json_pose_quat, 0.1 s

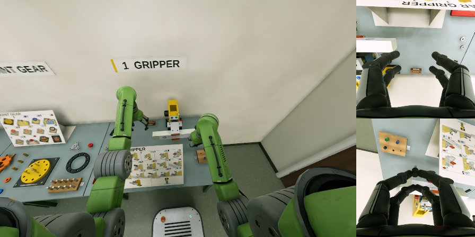R 459 -140 1064, 26 4 -97, -24 97 -2, 8, tips 18 -13 145, 18 11 145, -18 4 146, -18 -6 146. L 583 196 1083, 2 1 -100, 1 100 1, 67, tips 18 41 147, 18 -41 147, -18 -41 147, -18 41 147. Base. Camera 110 -7 1684, 65 -6 -76, -9 -100 0
{"right": {"position": [0.459, -0.140, 1.064], "rotation": [0.131, -0.124, 0.984, 0.004], "gripper": 0.008, "thumb": [0.018, -0.013, 0.145], "index": [0.018, 0.011, 0.145], "middle": [-0.018, 0.004, 0.146], "ring": [-0.018, -0.006, 0.146]}, "left": {"position": [0.583, 0.196, 1.083], "rotation": [0.009, 0.005, 1.000, 0.003], "gripper": 0.067, "thumb": [0.018, 0.041, 0.147], "index": [0.018, -0.041, 0.147], "middle": [-0.018, -0.041, 0.147], "ring": [-0.018, 0.041, 0.147]}, "base": [0.000, 0.000, 0.000]}

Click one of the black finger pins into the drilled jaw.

{"right": {"position": [0.464, -0.094, 1.085], "rotation": [0.126, -0.072, 0.989, -0.002], "gripper": 0.000, "thumb": [0.018, 0.009, 0.134], "index": [0.018, -0.020, 0.127], "middle": [-0.018, -0.028, 0.124], "ring": [-0.018, 0.026, 0.125]}, "left": {"position": [0.584, 0.196, 1.083], "gripper": 0.066, "index": [0.018, -0.041, 0.146], "middle": [-0.018, -0.041, 0.146], "ring": [-0.018, 0.040, 0.147]}}
